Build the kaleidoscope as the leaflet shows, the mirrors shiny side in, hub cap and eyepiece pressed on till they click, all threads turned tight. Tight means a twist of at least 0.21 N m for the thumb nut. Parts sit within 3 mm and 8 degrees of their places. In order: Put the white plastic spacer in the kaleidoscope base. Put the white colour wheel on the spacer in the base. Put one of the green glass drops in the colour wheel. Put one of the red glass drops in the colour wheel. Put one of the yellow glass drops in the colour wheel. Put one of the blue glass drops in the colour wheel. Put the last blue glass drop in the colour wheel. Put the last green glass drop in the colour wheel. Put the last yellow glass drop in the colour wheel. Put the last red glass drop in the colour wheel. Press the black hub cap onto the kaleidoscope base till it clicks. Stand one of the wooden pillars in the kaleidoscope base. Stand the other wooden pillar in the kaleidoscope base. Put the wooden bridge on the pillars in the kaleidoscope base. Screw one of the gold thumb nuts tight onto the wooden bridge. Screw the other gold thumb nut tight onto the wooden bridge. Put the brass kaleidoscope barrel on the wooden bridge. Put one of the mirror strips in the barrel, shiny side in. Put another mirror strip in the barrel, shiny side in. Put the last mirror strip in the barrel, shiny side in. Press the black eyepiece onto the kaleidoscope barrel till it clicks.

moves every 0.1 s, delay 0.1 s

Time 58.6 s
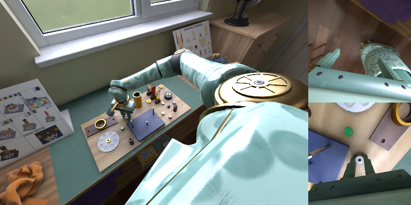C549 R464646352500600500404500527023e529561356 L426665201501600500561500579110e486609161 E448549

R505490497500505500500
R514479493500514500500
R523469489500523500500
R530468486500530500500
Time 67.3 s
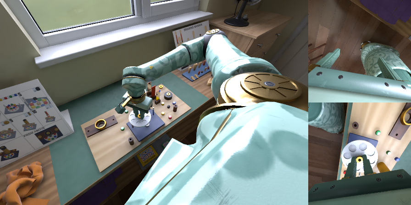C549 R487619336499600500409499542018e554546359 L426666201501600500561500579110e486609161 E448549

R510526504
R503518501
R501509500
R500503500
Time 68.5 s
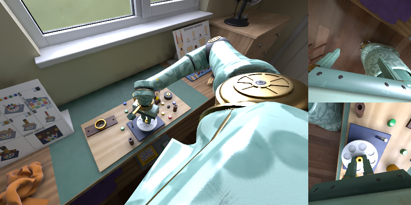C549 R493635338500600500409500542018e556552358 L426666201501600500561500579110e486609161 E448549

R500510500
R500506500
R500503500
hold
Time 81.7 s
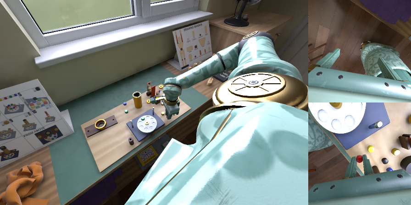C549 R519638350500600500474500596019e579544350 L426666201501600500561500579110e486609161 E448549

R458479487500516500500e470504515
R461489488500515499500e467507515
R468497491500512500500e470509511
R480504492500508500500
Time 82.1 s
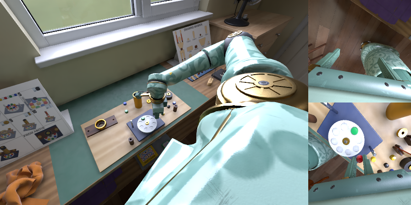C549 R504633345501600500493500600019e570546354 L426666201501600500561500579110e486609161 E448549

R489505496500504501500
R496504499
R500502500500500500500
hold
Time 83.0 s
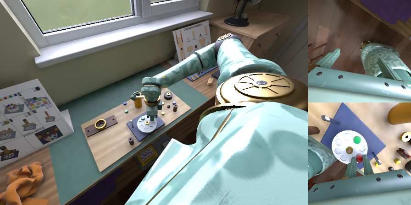C549 R500635344500600500498500600019e564548356 L426665201501600500561500579110e486609161 E448549

R500505499
R500505500
R500505500
hold
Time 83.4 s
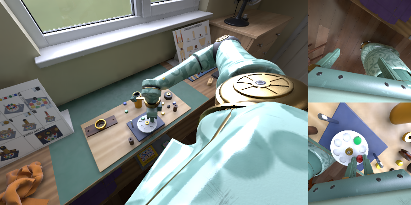C549 R500638344500600500498500600019e563549356 L426665201501600500561500579110e486609161 E448549

R500500500500500500510
R500499500500500500508
hold
R501500500
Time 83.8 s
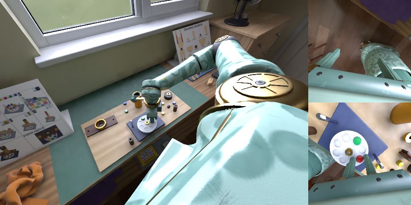C549 R500638344500600500498500600027e563550356 L426665201501600500561500579110e486609161 E448549

hold
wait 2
R500495500
R500489500
R501476501500501500500
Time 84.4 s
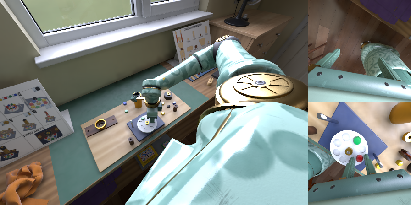C549 R500636344500600500498500600027e564549356 L426665200501600500561500579110e486609161 E448549

R503466503500502500505
R508464506500505500500
R513470511500508500507
R516487515500510500500
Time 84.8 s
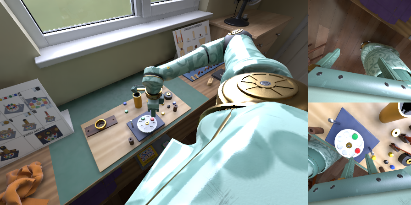C549 R502623346500600500503500600039e569545355 L426666201501600500561500579110e486609161 E448549

R518504517500512500500
R519522518500513499500
R519533517500512499500
R517535515500511500500
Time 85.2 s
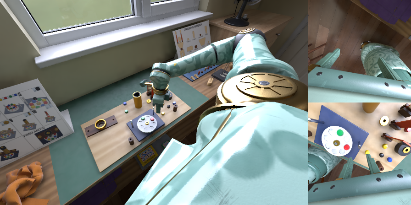C549 R510628353500600500521500598039e575543352 L426665201501600500561500579110e486609161 E448549

R514532513500509501500
R510522509500506500500
R506512505500503500500
hold
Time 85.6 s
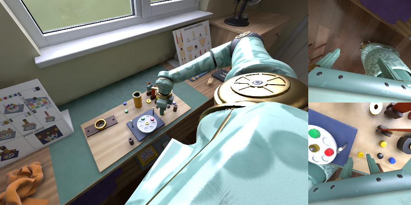C549 R515639358501600499532500595039e575545352 L426665200501600500561500579110e486609161 E448549

hold
hold
hold
R500502500500500500497
R500505500500500500495
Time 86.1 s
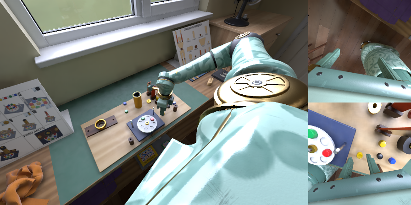C549 R515640358500600500532500595039e575545352 L426665201501600500561500579110e486609161 E448549

R500509499
R500511499
R500509500
R500506500
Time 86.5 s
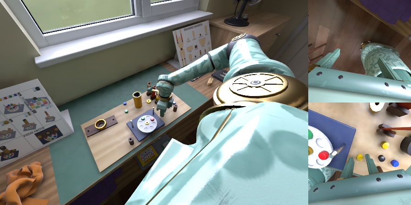C549 R515644358500600499532500595034e574547352 L426665201501600500561500579110e486609161 E448549

R500503500
hold
hold
R500500499501500500480
hold
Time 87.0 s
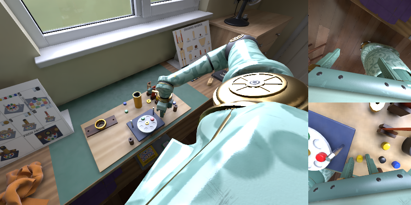C549 R515645358500600500532500595034e573548353 L426665201501600500561500579110e486609161 E448549

hold
hold
hold
R500499500500500500493
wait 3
R500496499500501500500
R498489496500503500500
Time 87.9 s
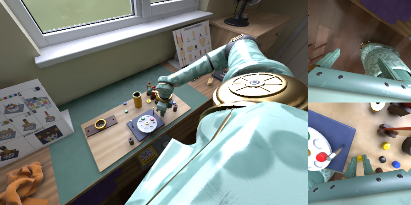C549 R515645358500600500532500595019e573547353 L426665200501600500561500579110e486609161 E448549

R491477488500508500500
R483467479500514500500
R476464469500521500500
R471467462499526500500e482498508
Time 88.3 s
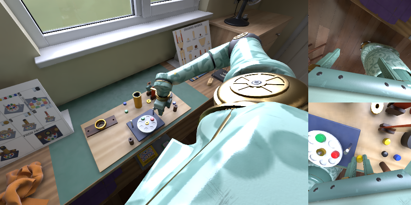C549 R511636353500600501543499590019e574546352 L426665201501600500561500579110e486609161 E448549

R468480459499528500500
R468495459499528500500
R473510465499523500500
R479518473500518500500
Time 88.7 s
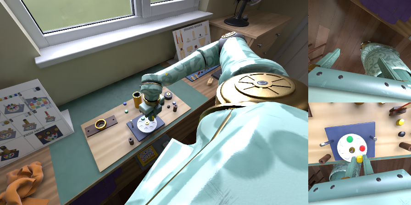C549 R499628337500600500575500566019e563548357 L426666201501600500561500579110e486609161 E448549

R488517484500511500500
R495511493500505501500
hold
R500501499
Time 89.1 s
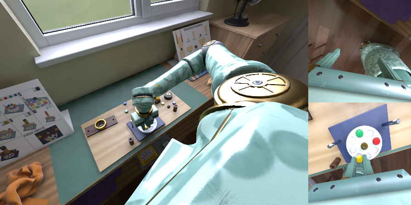C549 R493635329500600500586500552019e554554358 L426666201501600500561500579110e486609161 E448549

hold
hold
hold
R500501500
R500504501
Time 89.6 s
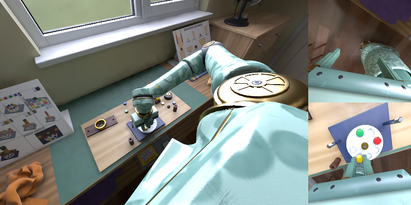C549 R492635329500600500586500552019e554555358 L426666201501600500561500579110e486609161 E448549

R500505501
R500505500
R500505500
R500504500
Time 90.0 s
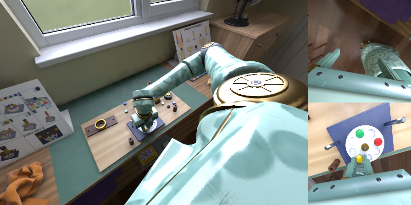C549 R492637329500600500586500552019e553555357 L426666201501600500561500579110e486609161 E448549

R500502500
R500501499500500500510
R500500499500500500508
hold
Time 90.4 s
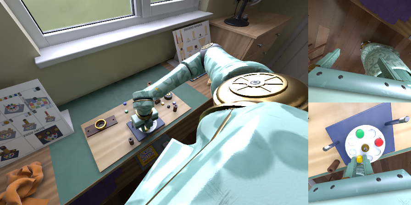C549 R492638329500600500586500552029e553556357 L426666201501600500561500579110e486609161 E448549

hold
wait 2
R500496500
R501490501
R503480503
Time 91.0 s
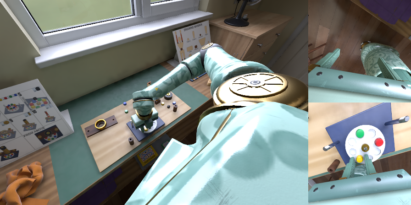C549 R492638329500600500586500552027e553556357 L426666201501600500561500579110e486609161 E448549

R507473508500500500506
R515474518
R523480527500500500506
R529489534
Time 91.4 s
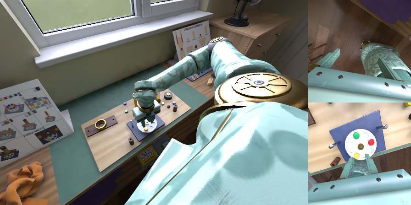C549 R496628333500600500586500552033e560550357 L426666201501600500561500579110e486609161 E448549

R533496538
R534500539
R534500540
R534502540
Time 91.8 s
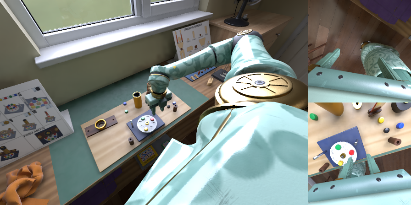C549 R509625349499600500586501552039e576543352 L426666201501600500561500579110e486609161 E448549

R534506540
R534515539500500499500
R533524538
R529527534
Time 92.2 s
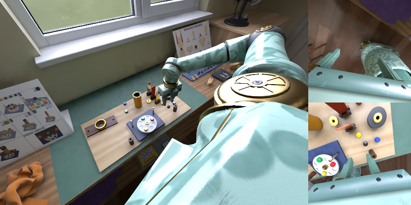C549 R523629366500600499586500552039e584540347 L426666201501600500561500579110e486609161 E448549

R523526528
R515519518
R508510509
hold
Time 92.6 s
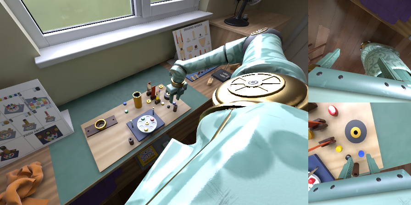C549 R534640378500600499586500552039e583542348 L426666200501600500561500579110e486609161 E448549

hold
hold
hold
R500502500500500500497
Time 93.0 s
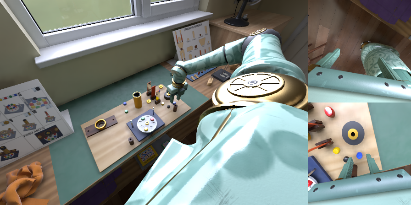C549 R534640379500600500586500552039e583542348 L426666201501600500561500579110e486609161 E448549

R500505500500500500495
R500509499
R500511499
R500510500
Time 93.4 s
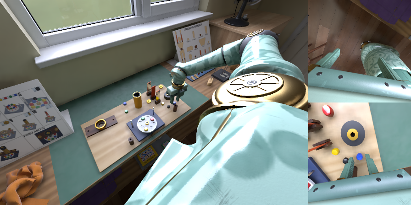C549 R534644379500600500586500552034e581543349 L426666201501600500561500579110e486609161 E448549

R500506500
R500503500
hold
hold
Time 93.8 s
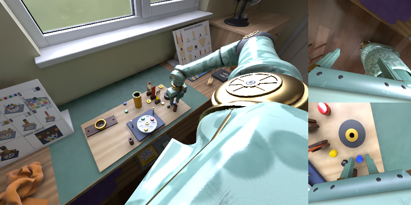C549 R534646379500600500586500552034e581544349 L426666201501600500561500579110e486609161 E448549

R500499499500500500480
hold
R500499500
hold
R500500500500500500493
hold
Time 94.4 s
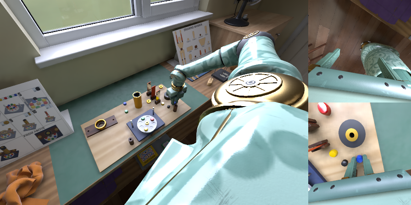C549 R534646379500600500586500552019e581544349 L426666201501600500561500579110e486609161 E448549

R500500500500501500504
R500499500
hold
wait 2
R500496500
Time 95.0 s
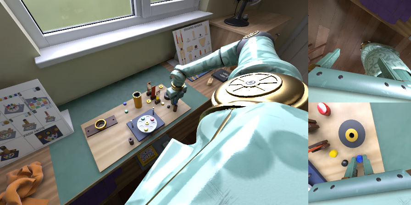C549 R534645379500600500586500551019e581544349 L426666201501600500561500579110e486609161 E448549

R500491499
R497479496
R493469491500499500500
R485465480500498500500
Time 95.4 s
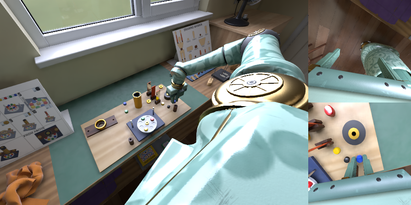C549 R533639378500600500586500551019e582542348 L426666200501600500561500579110e486609161 E448549

R477467470500497500500
R472478463500496500500
R469489459499496500500
R467496457499496500500
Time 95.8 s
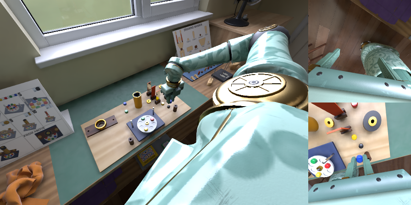C549 R521627362500600500583500556019e584540347 L426666201501600500561500579110e486609161 E448549

R466499457499495500500
R467502458500495500500
R469505460500496500500
R474512467500497500500
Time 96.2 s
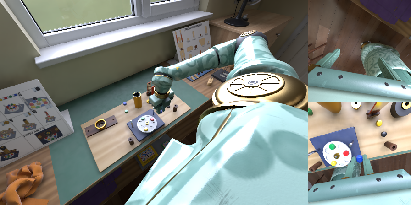C549 R508628345500600500579499561019e574546353 L426666201501600500561500579110e486609161 E448549

R481517475499498500500e474515509
R489516485
R495510493500499501500
hold
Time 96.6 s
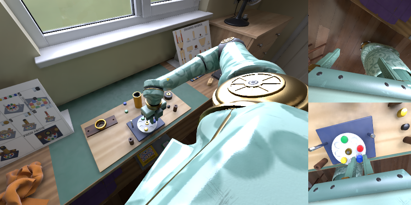C549 R502634338500600500578500563019e566551355 L426666200501600500561500579110e486609161 E448549

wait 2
R500500500
hold
R500502500
R500504500
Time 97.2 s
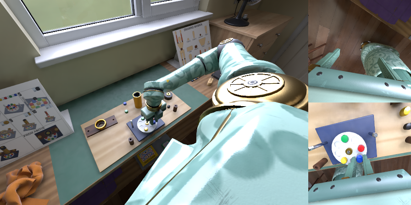C549 R502635337500600500578500563019e566551355 L426666201501600500561500579110e486609161 E448549

R501505500
R501505500
R500505500
R500505500
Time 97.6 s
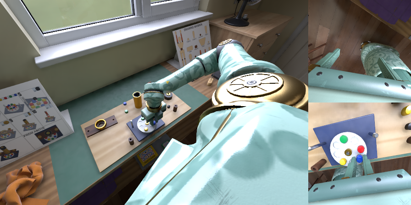C549 R502637338500600500578500563019e566552355 L426666201501600500561500579110e486609161 E448549

hold
R500500499500500500510
R500499499500500500508
hold
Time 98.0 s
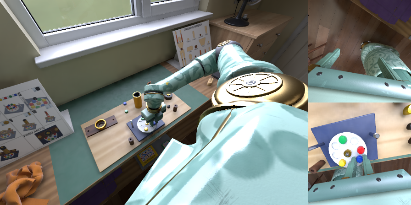C549 R502638337500600500578500563028e565553355 L426666201501600500561500579110e486609161 E448549

R500500500
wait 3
R500495500
R499489501500501500503
R494477506501507500500
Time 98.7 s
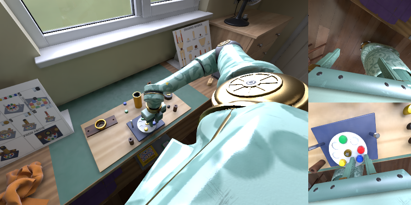C549 R502638337500600500578500563027e565552355 L426666201501600500561500579110e486609161 E448549

R487467511501515500507
R478460519501524501500
R472460524502531501505
R470468527503534501500
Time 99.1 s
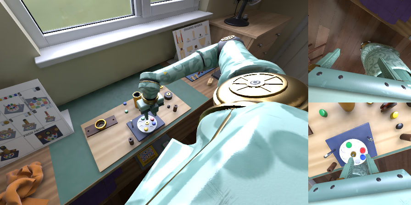C549 R495622344499600502592500540040e563549357 L426666201501600500561500579110e486609161 E448549

R469479527503535500500
R469490527503535500500e469503506
R469497526503535500500e467503505
R470499526503535500500
